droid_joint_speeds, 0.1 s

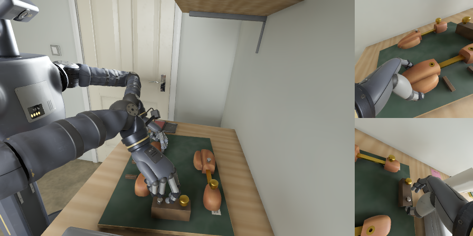R joints 91 41 -90 108 -126 92 -88, 574 -186 96, 0 0 -100, 89 -45 0, 49, tips 15 14 124, 23 78 125, 6 79 125, -10 40 66, -21 39 60. L joints 77 50 -91 126 40 -65 96, 494 93 32, 2 -34 -94, -100 -5 0, 77, tips 15 -3 125, 24 -96 126, 6 -95 125, -10 -43 56, -22 -42 51. Torso joints 675. Base. Camera 616 -517 461, -3 91 -41, 99 7 8

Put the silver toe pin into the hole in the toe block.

[-0.05, 0.00, -0.03, 0.00, -0.05, -0.04, 0.03, 0.56, 0.000, 0.017, 0.000, 0.000, -0.014, 0.000, 0.000, -0.017, 0.000, 0.000, 0.000, 0.000, 0.000, 0.000, 0.000, 0.00, 0.00, 0.00, 0.00, 0.00, 0.00, 0.00, 0.35, 0.000, 0.000, 0.000, 0.000, 0.000, 0.000, 0.000, 0.000, 0.000, 0.000, 0.000, 0.000, 0.000, 0.000, 0.000, 0.000, 0.000, 0.000, 0.00]
